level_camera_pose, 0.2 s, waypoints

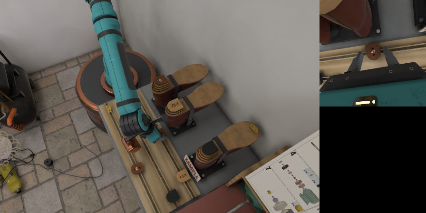R -7 893 392, 39 89 24, 52 0 -85, 58. Camera 1707, 0 86 50, 100 0 0
R498723348539589524552500415058

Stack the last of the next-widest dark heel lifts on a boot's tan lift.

R499729348538589524553500415058
